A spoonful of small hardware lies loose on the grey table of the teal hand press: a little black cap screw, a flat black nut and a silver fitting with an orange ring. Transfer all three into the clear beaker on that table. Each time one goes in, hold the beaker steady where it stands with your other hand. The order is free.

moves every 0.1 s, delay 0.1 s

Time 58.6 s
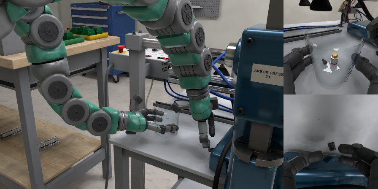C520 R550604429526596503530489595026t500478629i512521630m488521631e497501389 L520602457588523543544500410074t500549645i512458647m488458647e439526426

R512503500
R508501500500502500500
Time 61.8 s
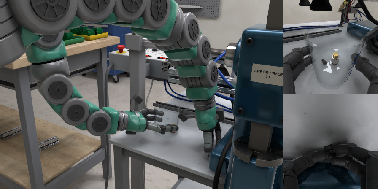C520 R554612430526597501535490593007t500485630i512512630m488506629e500509391 L520602457588523543544500410074t500549645i512458647m488458647e439526426

hold
hold
R498497500
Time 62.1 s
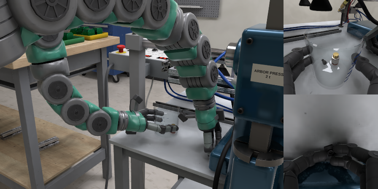C520 R554612430526597501535490593006t500485630i512513630m488505629e500509391 L520602457588523543544500410074t500549645i512458647m488458647e439526426

R495491500500498499500
R489486500499495499500t500504498
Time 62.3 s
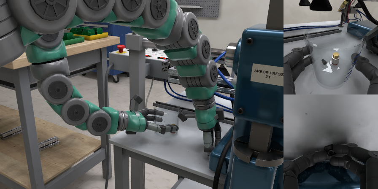C520 R553610430527596501534489593006t500486629i512513631m488505629e499507391 L520602457588523543544500410074t500549645i512458647m488458647e439526426

R484484499499492499500t500503499i500495498m500501501
R481483501499489499500t500502499i500496498
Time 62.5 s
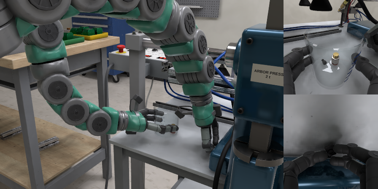C520 R550607429527596502529490595006t500486629i512513631m488505629e496503390 L520602457588523543544500410074t500549645i512458647m488458647e439526426

R481481504499487499500
R479482506499484500500
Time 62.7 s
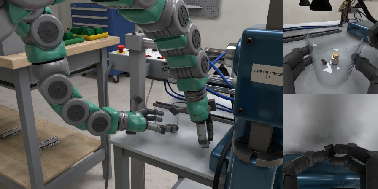C520 R546603430528596504520490597007t500486630i512513631m488506630e493498390 L520602457588523543544500410074t500549645i512458647m488458647e439526426

R479479508499482500500
R480477511500482500500
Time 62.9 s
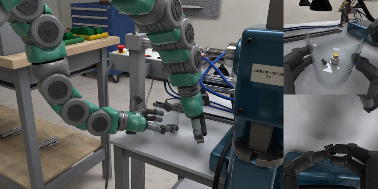C520 R542599432528596507507491599007t500486630i512513631m488506630e490493389 L520602457588523543544500410074t500549645i512458647m488458647e439526426

R481479513500482501500
R484480515500482501500
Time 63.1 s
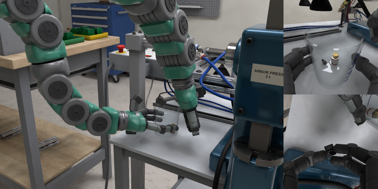C520 R537595434526596511494491599007t500486630i512513631m488506630e487489388 L520602457588523543544500410074t500549645i512458647m488458647e439526426

R484481518500481501500
R485483519500481501500
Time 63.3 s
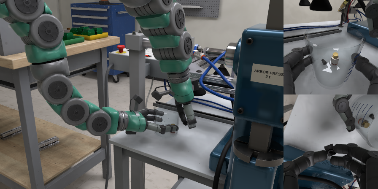C520 R534591437524596514481491598007t500486630i512513631m488506630e485486388 L520602457588523543544500410074t500549645i512458647m488458647e439526426

R485485520501482501500
R486487520501482501500
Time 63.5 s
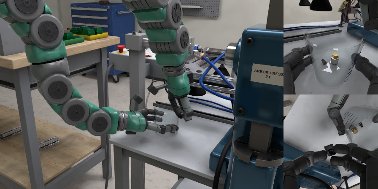C520 R531587442522596517468490594007t500486630i512513631m488506630e484484388 L520602457588523543544500410074t500549645i512458647m488458647e439526426

R486490521501481501500
R487493521501481501500
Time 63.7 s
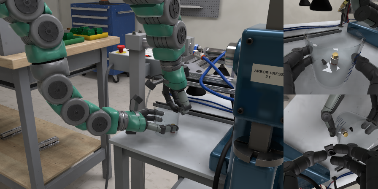C520 R528585446519596521456489589007t500486630i512513631m488506630e483483389 L520602457588523543544500410074t500549645i512458647m488458647e439526426

R487496521501482501500
R489498520502484502500
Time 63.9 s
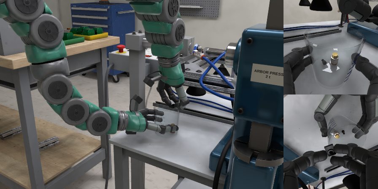C520 R525584450515596523444489582007t500486630i512513631m488506630e483483390 L520602457588523543544500410074t500549645i512458647m488458647e439526426

R491501518503485502500
R495505514503488503500
